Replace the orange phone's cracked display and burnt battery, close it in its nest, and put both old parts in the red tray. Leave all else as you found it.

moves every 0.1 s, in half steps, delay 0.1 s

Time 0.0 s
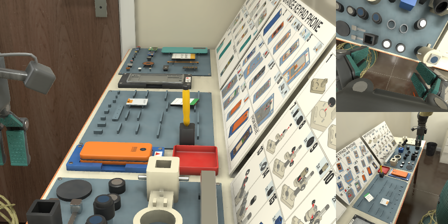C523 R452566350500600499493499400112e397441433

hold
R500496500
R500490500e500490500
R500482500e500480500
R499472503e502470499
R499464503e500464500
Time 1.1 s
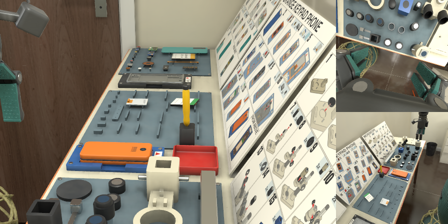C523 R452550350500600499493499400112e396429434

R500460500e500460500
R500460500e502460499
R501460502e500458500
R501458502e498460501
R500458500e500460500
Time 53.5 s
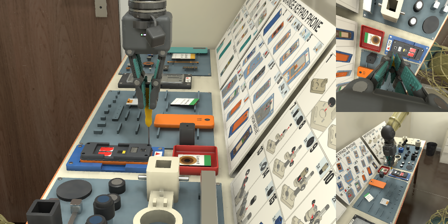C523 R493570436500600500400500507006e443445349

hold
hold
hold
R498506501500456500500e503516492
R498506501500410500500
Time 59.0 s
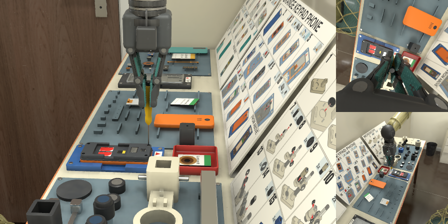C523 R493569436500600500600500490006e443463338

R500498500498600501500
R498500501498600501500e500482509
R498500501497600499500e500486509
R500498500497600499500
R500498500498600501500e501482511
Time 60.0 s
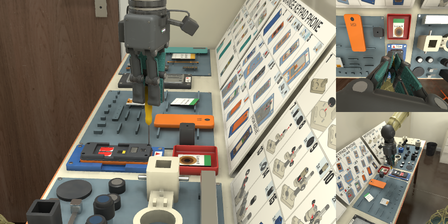C523 R493569436500600500457500410006e443452344

R501500502498602501500e500474520
R498500501498604501500e499470522
R498498501497604499500e499470522
R498498501497588499500
R500500500500546500500
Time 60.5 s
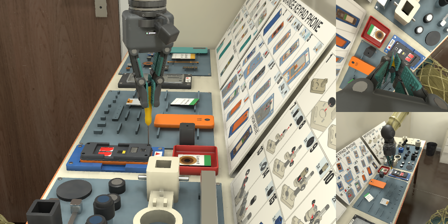C523 R493569436500600500401500486006e443445349

R501504502500512500500
R500508500500502500500
R500508500e503508497
hold
hold
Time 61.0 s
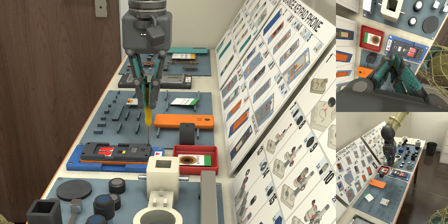C523 R493570436500600500400500507006e443443351

R500506500500454500500e502516490
R500506500500410500500e502528479
R500506500502396499500
R500506500503394501500e502536475
R500506500502394499500
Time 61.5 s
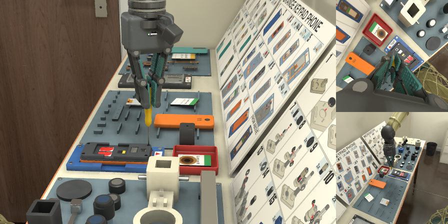C523 R493570436500600500410500456006e443447348

R500506500503396501500e502532479
R500506500503398501500
R500506500502398499500e500524485
R500506500502398499500e500526485
R501506502502398499500e501528484
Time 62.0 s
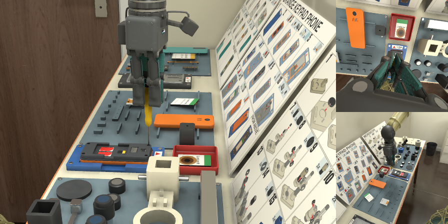C523 R493570436500600500486500401006e443454343

R501506502502400499500
R500506500503398501500e500524487
R501506502502398499500e500528487
R500506500502398499500
R500506500503398501500e499522487
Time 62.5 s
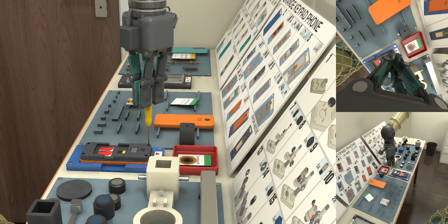C523 R493570436500600500573500431006e443460340

R500506500502398499500
R500506500502398499500e499520489
R500506500502398499500
R501506502503398501500e500518491
R501506502502398499500e500520491
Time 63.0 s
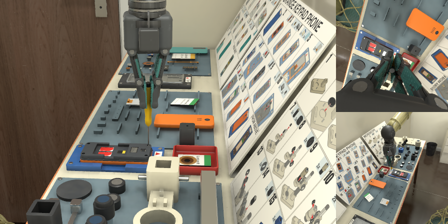C523 R493570436500600500598500520006e443464338

R500506500502398499500e499522489
R500506500503398501500
R500506500503398501500e500520491
R498506501502398499500
R498506501504398498500e498516492
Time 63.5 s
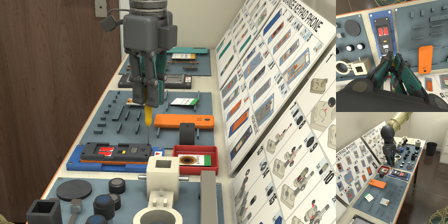C523 R493570436499600499540501592006e443468336

R500506500503398501500
R500506500503398501500e499516494
R500506500503398501500
R500506500502398499500e499518494
R500506500502414499500
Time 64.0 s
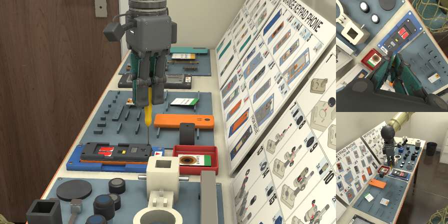C523 R493570436500600500448500586006e443470335

R500506500502454499500
R500506500500486500500
hold
hold
hold
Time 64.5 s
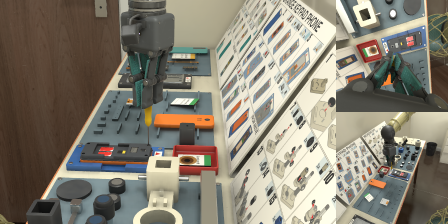C523 R493570436500600499419500559006e443472334

R500500500
R500494500500506500500
R500494500500542500500e497496497
R498496501500580500500e497494499
R500498500498596501500e501494502
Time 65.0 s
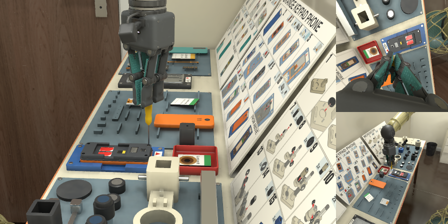C523 R493569436500600500428500570006e443471334

R501500502498600501500
R501500502498600501500e500486504
R501498502497600499500e499490503
R500498500497598499500
R498500501500600500500e500490504
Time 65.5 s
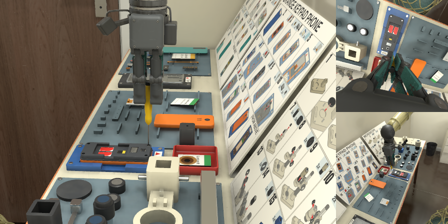C523 R493569436500600500514500599006e443468335

R499500503500600500500
R500500500498600501500e501488506
R500500500498600501500
R500500500498600501500e501488506
R501498502497600499500
